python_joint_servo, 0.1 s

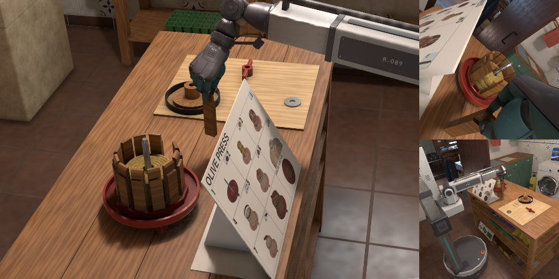R joints 13 95 137 36 -81 -88, 707 -38 204, 17 -6 -98, 34 94 0, 0, tips 15 39 121, 16 60 122, 7 33 70, -8 29 64, -17 31 57. Torso joints 712. Base. Camera 286 1400 1137, 23 -78 -58, -97 -25 -5
arm.servo_j([0.222, 1.655, 0.137, 0.624, -1.419, -1.532])
arm.gripper.move(0.000)
arm.move_thumb(0.015, 0.039, 0.121)
arm.move_index(0.016, 0.060, 0.122)
arm.move_middle(0.007, 0.033, 0.070)
arm.move_ring(-0.008, 0.029, 0.064)
arm.move_little(-0.017, 0.031, 0.057)
torso.move(0.712)
base.move(0.000, 0.000, 0.000)

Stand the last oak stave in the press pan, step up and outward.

arm.servo_j([0.114, 1.670, 0.138, 0.565, -1.298, -1.354])
arm.move_thumb(0.016, 0.048, 0.118)
arm.move_index(0.017, 0.052, 0.120)
arm.move_middle(0.007, 0.033, 0.071)
arm.move_ring(-0.008, 0.029, 0.063)
